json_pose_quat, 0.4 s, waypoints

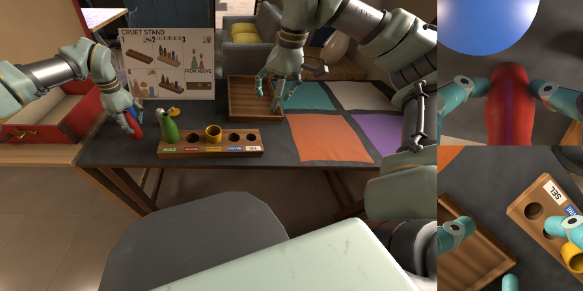R 459 -301 189, 0 0 -100, 0 100 0, 74, tips 0 -45 146, 39 22 147, -39 23 146. L 618 169 61, 0 0 -100, 50 -87 0, 44, tips 0 28 147, 26 -15 147, -27 -15 147. Base. Head -16 50. Camera 100 -23 475, 61 -18 -77, -28 -96 0
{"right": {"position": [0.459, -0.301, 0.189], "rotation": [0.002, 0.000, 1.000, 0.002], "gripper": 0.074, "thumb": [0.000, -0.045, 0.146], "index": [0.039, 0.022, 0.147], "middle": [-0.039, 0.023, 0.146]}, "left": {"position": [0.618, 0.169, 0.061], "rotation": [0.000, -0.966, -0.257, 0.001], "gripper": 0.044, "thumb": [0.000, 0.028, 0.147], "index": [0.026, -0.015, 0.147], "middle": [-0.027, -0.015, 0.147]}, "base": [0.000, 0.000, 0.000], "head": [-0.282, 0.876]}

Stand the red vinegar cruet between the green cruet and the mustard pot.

{"right": {"position": [0.460, -0.301, 0.189], "thumb": [0.000, -0.044, 0.146], "middle": [-0.039, 0.023, 0.147]}, "left": {"position": [0.618, 0.170, 0.061], "gripper": 0.025, "thumb": [0.000, 0.011, 0.141], "index": [0.009, -0.005, 0.139], "middle": [-0.009, -0.005, 0.139]}}
